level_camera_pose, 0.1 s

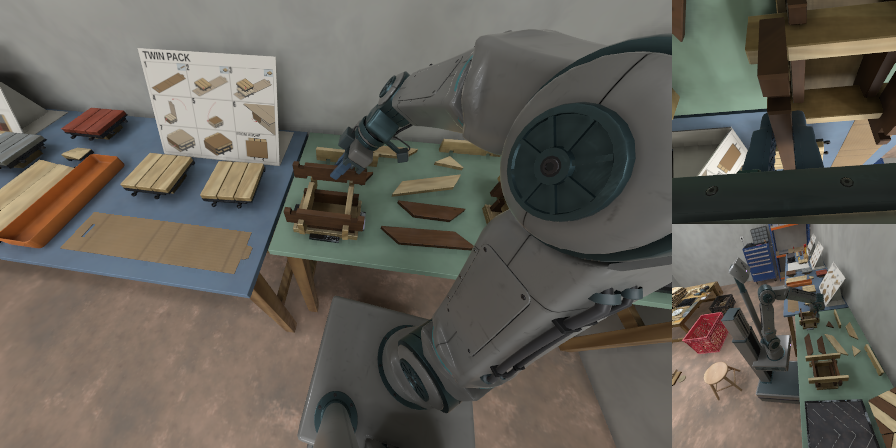R 1 399 434, -54 84 9, -15 1 -99, 14. Base. Camera 1320, 0 83 56, 100 0 0
R500600359446584509485501401014 B500500500

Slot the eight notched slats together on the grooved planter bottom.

R502600359446584509485501401000
